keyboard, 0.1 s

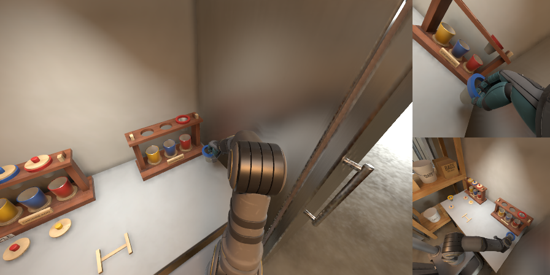R 31 555 562, -8 98 16, -46 -17 87, 7, tips 14 30 105, 20 50 105, 5 48 105. Base. Camera 711, 0 62 78, 100 0 0

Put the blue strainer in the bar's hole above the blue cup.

> a12 r19 w5 x7
